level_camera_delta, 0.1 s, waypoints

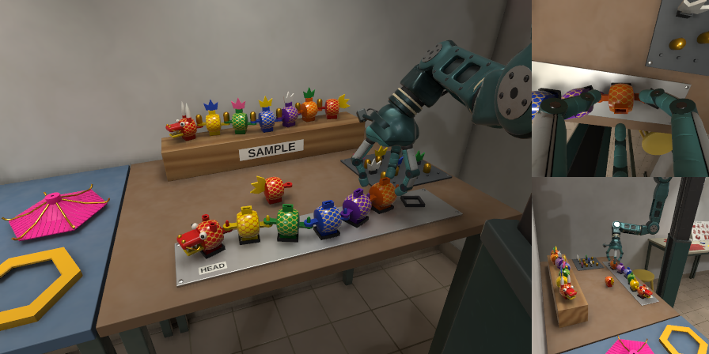R 238 329 573, 0 100 0, 100 0 -9, 65, tips 0 -41 152, 35 20 153, -35 20 152. Base. Camera 1187, -2 47 88, 100 5 0

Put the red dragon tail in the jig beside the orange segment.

R424463521500461499501t500499500i501500500m499500500 B500500500
